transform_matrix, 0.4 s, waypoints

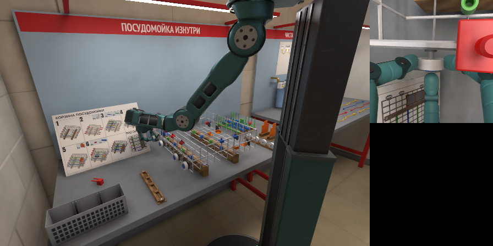R 544 -218 79, -9 -43 -90, -27 88 -40, 23, tips 0 -26 152, 22 12 152, -7 4 146. Base. Camera 111 631 505, 25 -91 -34, -97 -25 -4
matrix: -0.958 -0.272 -0.089 0.544 -0.209 0.877 -0.432 -0.218 0.195 -0.396 -0.897 0.079; gripper: 0.023; thumb: 0.000 -0.026 0.152; index: 0.022 0.012 0.152; middle: -0.007 0.004 0.146
base: 0.000 0.000 0.000

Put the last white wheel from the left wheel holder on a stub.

matrix: -0.956 -0.276 -0.097 0.541 -0.208 0.874 -0.440 -0.222 0.206 -0.401 -0.893 0.078; gripper: 0.008; thumb: 0.000 -0.013 0.147; index: 0.005 0.003 0.144
